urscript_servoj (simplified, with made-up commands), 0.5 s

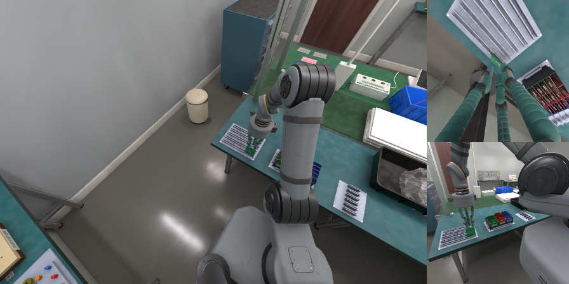R joints -35 2 37 116 -9 32 116, 472 276 867, 0 -1 -100, 100 0 0, 22. Torso joints 765. Base. Camera -2 208 1585, 45 30 -84, 56 -83 0
servoj([-0.6121, 0.0290, 0.6371, 2.0174, -0.1545, 0.5663, 2.0210])
rq_move(211)
set_torso([0.765])
set_base([0.000, 0.000, 0.0000])

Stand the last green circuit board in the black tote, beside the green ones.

servoj([-0.6108, 0.0286, 0.6517, 2.0190, -0.1385, 0.5448, 2.0168])
